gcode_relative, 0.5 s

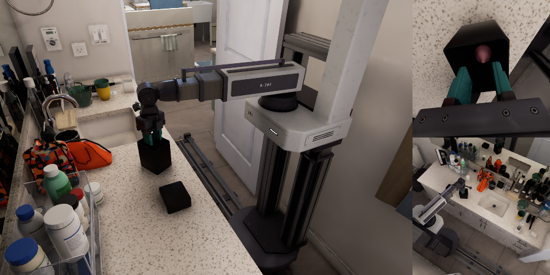R 564 -77 133, 0 0 -100, -89 -45 0, 36. Base. Camera 741 764 698, -36 -75 -56, -90 43 0

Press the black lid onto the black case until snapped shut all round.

G91 G1 X0.2 Y12.2 Z4.8 A-0.9 B0.4 C-1.5 S75.7
